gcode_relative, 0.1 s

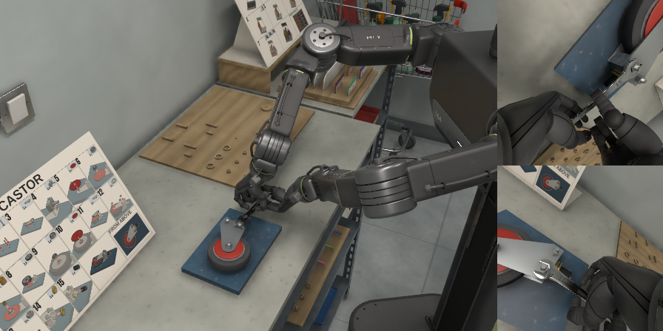R 570 -34 54, -20 24 -95, 70 -65 -31, 11, tips 14 23 91, 14 56 91, 6 36 62, -8 34 54, -18 33 50. L 546 -85 68, 77 -64 0, 0 0 100, 11, tips 13 -27 105, 21 -51 105, 5 -51 105, -8 -34 55, -18 -33 50. Base. Camera 709 924 938, -10 -79 -61, -99 13 0

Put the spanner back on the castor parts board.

T1 G91 G1 X-0.3 Y0.1 Z1.2 A0.0 B0.0 C0.0 S11.6
T2 M100 (index) -1.0 -0.3 0.1
